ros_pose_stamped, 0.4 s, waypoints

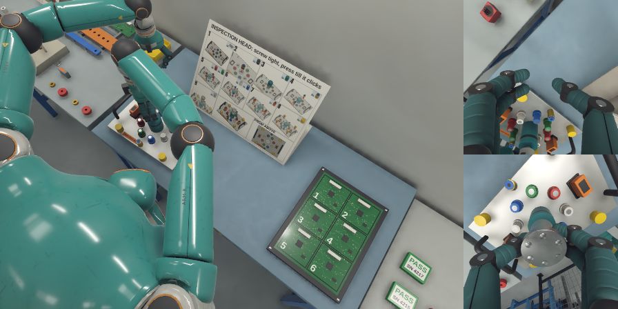R 372 235 115, -2 -3 -100, -58 -82 3, 26, tips 0 -21 144, 12 23 146, -12 22 146. L 527 353 103, 1 0 -100, 70 -71 1, 30, tips 0 24 145, 12 -23 146, -12 -23 146. Base. Camera 99 -273 897, 36 24 -90, 60 -80 2
right_pose: {position: {x: 0.3719, y: 0.2350, z: 0.1155}, orientation: {x: 0.953, y: -0.303, z: -0.003, w: 0.015}}
right_gripper: {position: 0.0262}
right_thumb: {thumb_x: 0.0000, thumb_y: -0.0207, thumb_z: 0.1444}
right_index: {index_x: 0.0115, index_y: 0.0229, index_z: 0.1462}
right_middle: {middle_x: -0.0115, middle_y: 0.0222, middle_z: 0.1460}
left_pose: {position: {x: 0.5266, y: 0.3533, z: 0.1033}, orientation: {x: 0.926, y: 0.378, z: 0.003, w: 0.003}}
left_gripper: {position: 0.0299}
left_thumb: {thumb_x: 0.0000, thumb_y: 0.0241, thumb_z: 0.1450}
left_index: {index_x: 0.0115, index_y: -0.0228, index_z: 0.1463}
left_middle: {middle_x: -0.0115, middle_y: -0.0230, middle_z: 0.1462}
base: {forward: 0.0000, left: 0.0000, turn_left: 0.000}

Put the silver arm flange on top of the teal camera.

right_pose: {position: {x: 0.3720, y: 0.2346, z: 0.1077}, orientation: {x: 0.947, y: -0.320, z: -0.003, w: 0.014}}
right_gripper: {position: 0.0116}
right_thumb: {thumb_x: 0.0000, thumb_y: 0.0042, thumb_z: 0.1331}
right_index: {index_x: 0.0115, index_y: 0.0001, index_z: 0.1373}
right_middle: {middle_x: -0.0115, middle_y: 0.0004, middle_z: 0.1380}
left_pose: {position: {x: 0.5266, y: 0.3530, z: 0.1034}, orientation: {x: 0.926, y: 0.378, z: 0.003, w: 0.003}}
left_gripper: {position: 0.0297}
left_thumb: {thumb_x: 0.0000, thumb_y: 0.0234, thumb_z: 0.1450}
left_index: {index_x: 0.0115, index_y: -0.0225, index_z: 0.1462}
left_middle: {middle_x: -0.0115, middle_y: -0.0223, middle_z: 0.1461}
